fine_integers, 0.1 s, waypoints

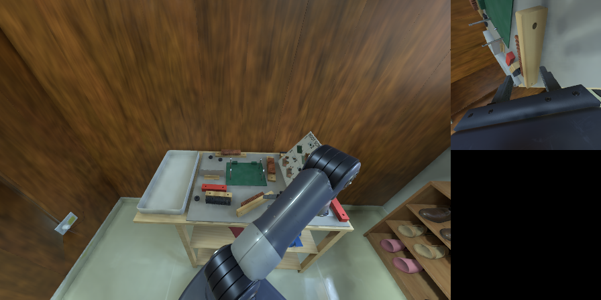R 144 -386 885, 84 21 -51, -51 -6 -86, 59. Base. Camera -2 88 1566, 54 -58 -61, -73 -68 0
14392,-38581,88484,-16897,14066,-7433,5867,0,0,0

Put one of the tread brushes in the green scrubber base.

14977,-38733,89275,-22436,9980,-8422,6813,76,-9,-1
